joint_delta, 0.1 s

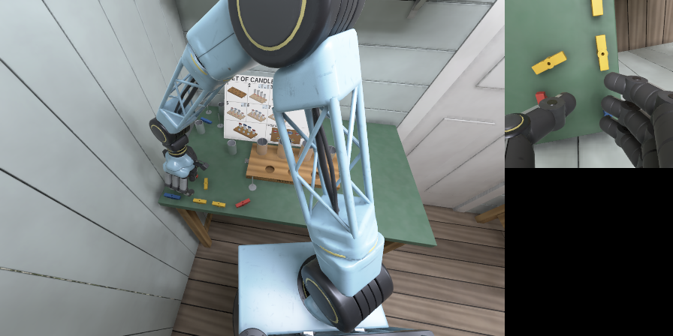R joints -28 27 22 116 -7 38 -102, 439 431 63, -7 6 -100, -91 41 9, 30, tips 0 -28 176, 30 26 178, 0 25 178, -30 26 178. Torso joints 451. Base. Camera 13 200 746, 58 -3 -82, -5 -100 0

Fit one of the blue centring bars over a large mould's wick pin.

R450540498457484496495499t500500500i500500500m500500500r500500500 B500500500
